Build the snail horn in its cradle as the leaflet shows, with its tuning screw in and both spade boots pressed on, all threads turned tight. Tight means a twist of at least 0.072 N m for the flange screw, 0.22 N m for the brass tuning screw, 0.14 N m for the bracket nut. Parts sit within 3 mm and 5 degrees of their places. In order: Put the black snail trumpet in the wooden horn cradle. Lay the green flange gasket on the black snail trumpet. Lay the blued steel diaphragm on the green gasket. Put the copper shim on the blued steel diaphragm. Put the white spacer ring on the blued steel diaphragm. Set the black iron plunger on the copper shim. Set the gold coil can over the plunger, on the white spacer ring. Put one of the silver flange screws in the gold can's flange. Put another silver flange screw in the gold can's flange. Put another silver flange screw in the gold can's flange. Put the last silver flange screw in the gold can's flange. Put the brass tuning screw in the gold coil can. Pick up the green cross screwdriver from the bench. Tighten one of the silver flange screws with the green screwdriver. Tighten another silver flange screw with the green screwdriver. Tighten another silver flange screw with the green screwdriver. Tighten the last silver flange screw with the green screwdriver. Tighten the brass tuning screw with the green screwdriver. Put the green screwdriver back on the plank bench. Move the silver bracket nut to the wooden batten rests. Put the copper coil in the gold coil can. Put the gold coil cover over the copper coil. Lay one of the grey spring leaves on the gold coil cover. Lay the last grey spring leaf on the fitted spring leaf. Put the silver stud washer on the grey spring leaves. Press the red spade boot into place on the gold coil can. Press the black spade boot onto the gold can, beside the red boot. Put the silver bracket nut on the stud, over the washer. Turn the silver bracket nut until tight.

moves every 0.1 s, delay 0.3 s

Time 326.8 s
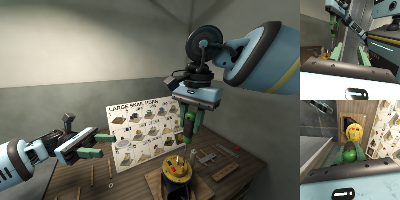C520 R528549317499600500425499566032e593519283 L470555308594480471471500404046e372570263

R500500500500447500500
R500500500500467500500
R500500500501487499500
hold
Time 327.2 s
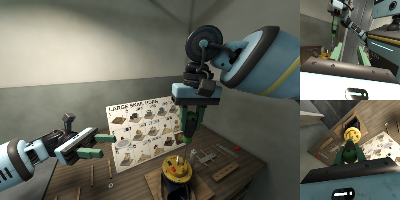C520 R528549317499600499403499476032e591525286 L470555308594479471471500404046e372570263

R499500500500500500500
Re501497498
R500501500
R500502500e502495497
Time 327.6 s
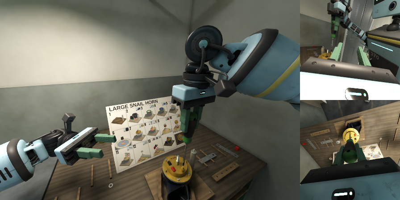C520 R528549317500600500410500457032e591525286 L470555308594479471471500404046e372570263

R500507500
R500510500500503500500
R501508500500517500500
R500503500500533501500
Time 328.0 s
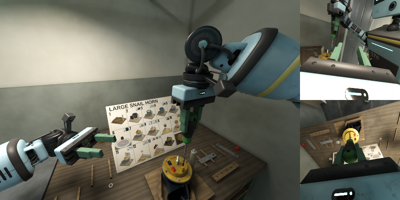C520 R528550317500600500410500457032e592524285 L470555308594479471471500404046e372570263

R500503501500547500500e502493496
R500503501499556500500
R500503501499560500500
R500503500500560500500e502489494
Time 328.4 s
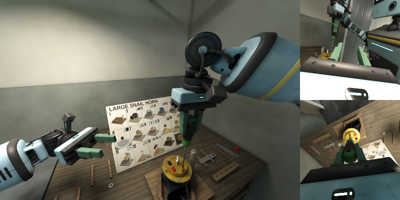C520 R528552317499600500402499481032e593524285 L470555308594480471471500404046e372570263

R500503500500561500500
R500503500500561500500e501488493
R500503501499560500500
R500503501499561500500
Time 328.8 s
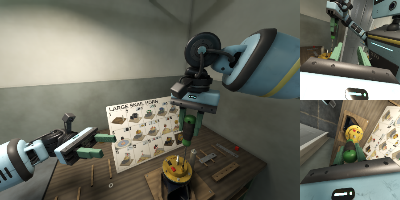C520 R528552317499600500421499561032e593520283 L470555308594479471471500404046e372571263

R500504500500560500500e499487493
R500504500500560499500e498486492
R500504500499560500500e498487492
R500504500499561500500e496487493
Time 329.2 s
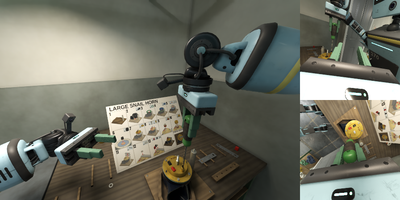C520 R528552318499600500499500600032e593515280 L470555308594479471471500404046e372571263

R500504500499561500500e496487492
R500504500499560500500e495487493
R500504500499560500500e494487493
R500504500499560500500e493487492
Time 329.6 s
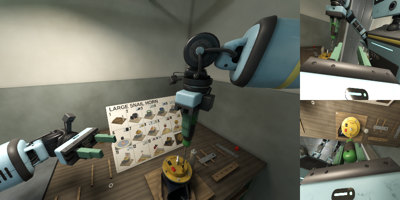C520 R528552318500600501577500563032e593509276 L470555308594479471471500404046e372571263

R500504500499560500500e492487492
R499504500499560500500e492486491
R499504500499560500500e491486491
R499504500499556500500
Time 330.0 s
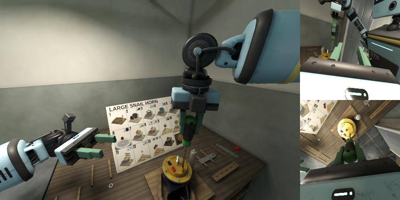C520 R528552318500600501598500479032e590503273 L470555308594480471471500404046e372571263

R500501500499532500500
R500498500499506500500e501502502
R500494500
R500492499500495500500e503505504
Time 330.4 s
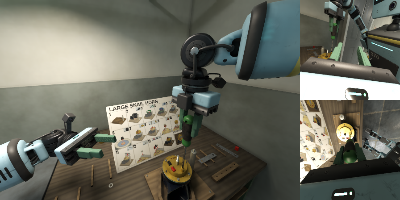C520 R528552318501600500547500412032e587497268 L470555308594480471471500404046e372571263

R499494499500476500500e505509507
R500498500500455500500e506512509
R501499501500445500500
R500500500500443500500
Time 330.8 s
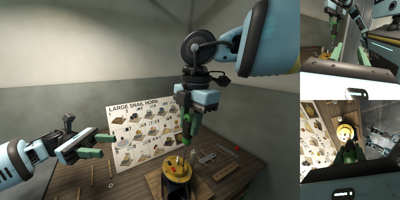C520 R528550317501600500544500410032e587498269 L470555308594480471471500404046e372571263

R500500500500443500500
R500500500500443500500e504512507
R500500500500443500500
R500500500501443500500
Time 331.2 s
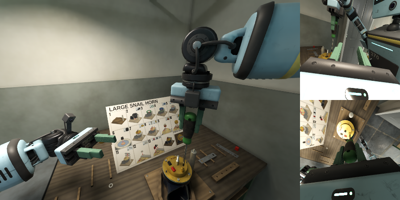C520 R528550317501600500593499464032e590503273 L470555308594480471471500404046e372571263

R500500500500443500500
R500500500500443500500e502511507
R500500500500443500500
R500500499500443500500
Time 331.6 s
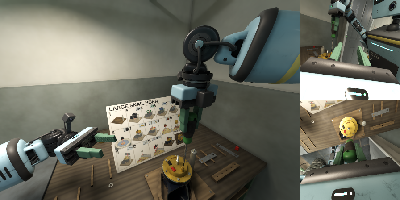C520 R528549317500600501588499547032e592509277 L470555308594479471471500404046e372570263

R500500500500443500500e501510506
R500500500500443500500
R500500500500443500500
R500500500501443500500e500510505
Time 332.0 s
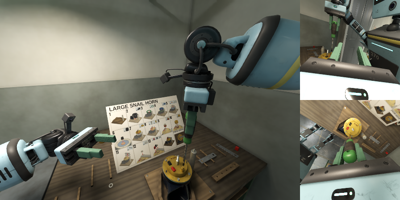C520 R528550317500600500522500598032e593515280 L470555308594480471471500404046e372570263

R500500500501443500500
R500500500500442499500
R500500500500442499500
R500500500500443500500e499508504
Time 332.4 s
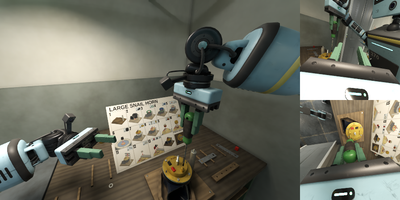C520 R528550317499600500441499581032e593519283 L470555308594480471471500404046e372571263

R500500500500443500500
R500499500500446500500
R500500500500466500500
R500500500500488500500
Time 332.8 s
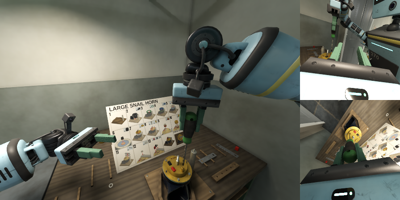C520 R528550317499600500400499508032e592524285 L470555308594479471471500404046e372570263

hold
hold
R500501500e502495497
R500502500e503494496
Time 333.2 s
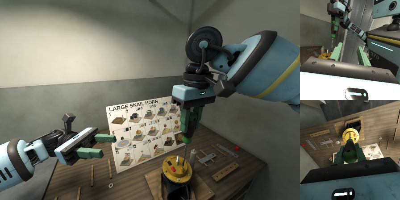C520 R528550317499600499409499458032e591526286 L470555308594479471471500404046e372570263

R500506500501500500500e503498498
R499510500501502499500
R500508500500516499500
R500503500500533500500
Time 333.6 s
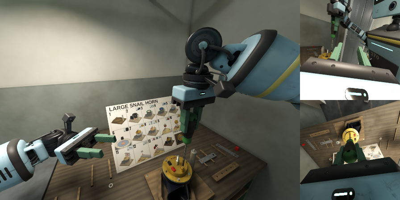C520 R528550317499600499409499458032e592525285 L470555308594479471471500404046e372570263

R500503500500547500500
R500503500500556500500e502491495
R501503500499560500500
R501503500499560500500
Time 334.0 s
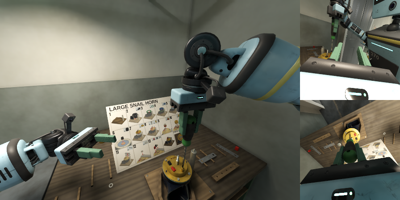C520 R528552317500600500402500481032e592524285 L470555308594479471471500404046e372570263

R500503500499561500500e501489494
R500503500499561500500
R500503499499560500500
R500504499499560500500e500489494
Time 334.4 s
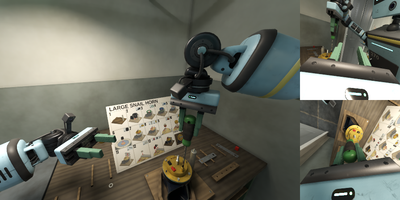C520 R528552317500600500421499561032e593521283 L470555308594479471471500404046e372570263

R500504499499561500500e499487493
R500504500499560500500e498487493
R500504500498560500500e497488494
R500504500498561500500e497489494
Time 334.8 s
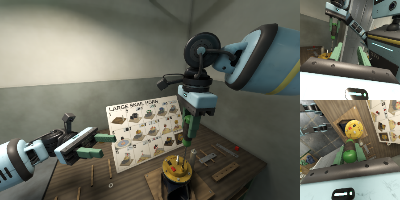C520 R528552317500600501510499599032e593514279 L470555308594479471471500404046e372571263

R500504499499560500500e497489493
R500504499499560500500e496488493
R500504499499560500500e496487492
R499504500498561501500e495487492
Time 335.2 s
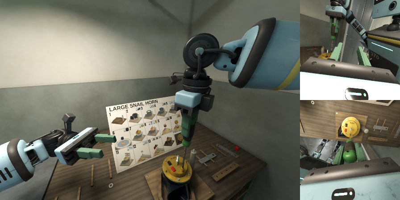C520 R528552318500600501577500563032e593510277 L470555308594479471471500404046e372571263

R499504500498560501500e494487492
R499504499499560500500
R499504499499561500500
R499504500499556501500
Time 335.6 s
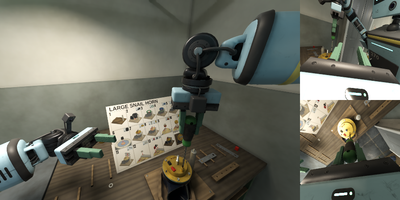C520 R528552318500600501598500479032e591504273 L470555308594480471471500404046e372571263

R500501500499532501500e494490493
R500498500499507501500
R499494500
R499491499500495500500e497497498
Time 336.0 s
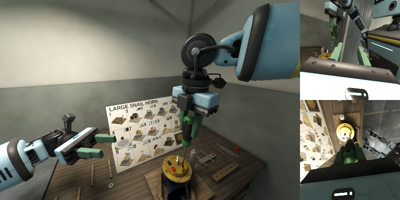C520 R528552318500600501547501412032e588498269 L470555308594480471471500404046e372571263

R500494499500475500500e501502502
R500498500500455500500e505510508
R500500501500445500500
R500500500500443500500
